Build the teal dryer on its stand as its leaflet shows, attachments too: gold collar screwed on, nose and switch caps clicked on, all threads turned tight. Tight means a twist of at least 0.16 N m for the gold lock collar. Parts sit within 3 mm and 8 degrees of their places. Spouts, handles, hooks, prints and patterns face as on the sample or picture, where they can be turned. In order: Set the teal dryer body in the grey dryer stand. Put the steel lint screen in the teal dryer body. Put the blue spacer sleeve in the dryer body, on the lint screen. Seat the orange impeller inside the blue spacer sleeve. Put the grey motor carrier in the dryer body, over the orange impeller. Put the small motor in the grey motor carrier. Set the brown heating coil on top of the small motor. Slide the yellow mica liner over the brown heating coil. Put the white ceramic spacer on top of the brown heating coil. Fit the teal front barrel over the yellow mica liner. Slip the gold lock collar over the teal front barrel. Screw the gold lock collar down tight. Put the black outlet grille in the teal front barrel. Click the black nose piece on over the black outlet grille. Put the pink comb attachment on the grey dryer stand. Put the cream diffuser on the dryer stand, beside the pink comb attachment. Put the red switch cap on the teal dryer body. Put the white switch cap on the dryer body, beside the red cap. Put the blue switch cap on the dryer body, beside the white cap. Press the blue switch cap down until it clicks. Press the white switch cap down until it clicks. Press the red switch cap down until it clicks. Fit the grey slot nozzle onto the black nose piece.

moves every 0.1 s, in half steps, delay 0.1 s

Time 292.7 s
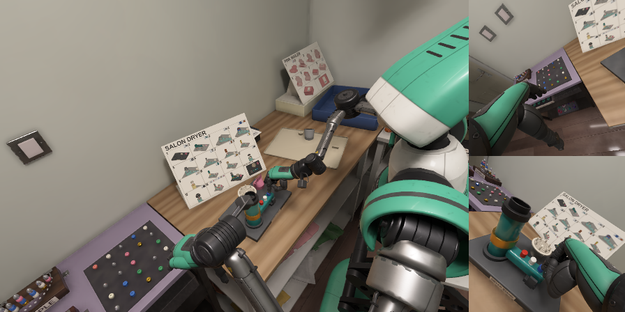C536 R507676427466594505414467540000t521544580i517549625m506543574r490540566l478538560e596619481 L461628325500600500586500448096t515512623i521394624m504394625r487393622l472396602e524639270

R480490469e464496481
R483506474e468502482
R489516486e483508489
R499522496e493512494
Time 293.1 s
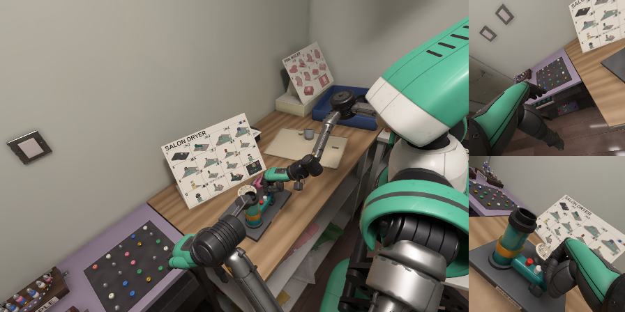C536 R503674422466594505414467539000t521544580i517548625m506543574r490540566l478538560e590619478 L461628325500600500586500448096t515512623i521394624m504394625r487393622l472396602e524639270

R504522499e499510498
R507528498
R506534500
R506534502
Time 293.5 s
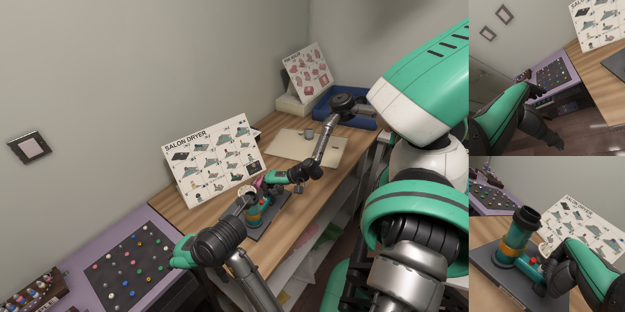C536 R503676422464593505415465539000t521544580i517550625m506543574r490540566l478538560e590621478 L462628324500600501586500448096t515512623i521394624m504394625r487393622l472396602e524639270

Ri500497499
hold
Ri501495498
R501532504i501494498
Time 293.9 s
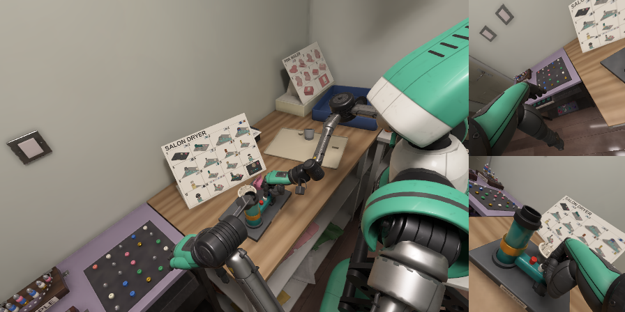C536 R504676421463593505415464539000t521544580i517551626m506543574r490540566l478538560e590621478 L462628324500600501586500448096t515512623i521394624m504394625r487393622l472396602e524639270

R497520503
R495508503i501496499
R494494500i501494498
R491484495i501495498
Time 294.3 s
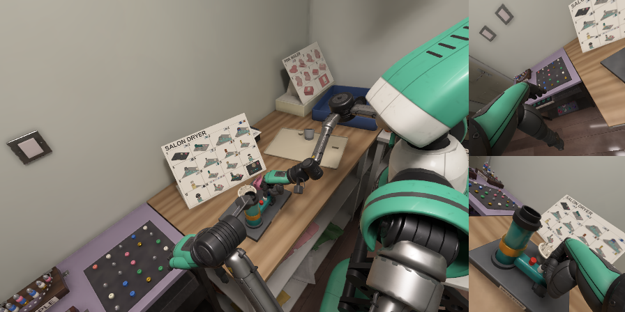C536 R503676422466594505414467540000t521544580i517547624m506543574r490540566l478538560e590620478 L461628325500600500586500448096t515512623i521394624m504394625r487393622l472396602e524639270

R485482481e479490487
R480490469i500502501e467494478
R482506476
R489518486i499503501
